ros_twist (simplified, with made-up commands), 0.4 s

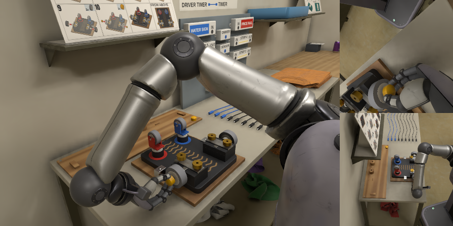R 358 -119 50, -33 -94 -2, 1 1 -100, 16, tips 12 23 104, 20 52 105, 5 51 104, -8 36 47. Base. Camera 154 268 426, 40 -82 -40, -91 -42 -5

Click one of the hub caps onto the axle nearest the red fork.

twist: {linear: {x: -0.007, y: -0.016, z: -0.001}, angular: {x: 0.00, y: 0.00, z: 0.00}}
gripper: {position: 0.001}
thumb: {thumb_x: 0.000, thumb_y: 0.001, thumb_z: -0.003}
index: {index_x: 0.001, index_y: -0.003, index_z: 0.000}
middle: {middle_x: 0.000, middle_y: 0.000, middle_z: 0.000}
ring: {ring_x: 0.000, ring_y: 0.000, ring_z: 0.000}
cmd_vel: {linear: {x: 0.000, y: 0.000}, angular: {z: 0.000}}
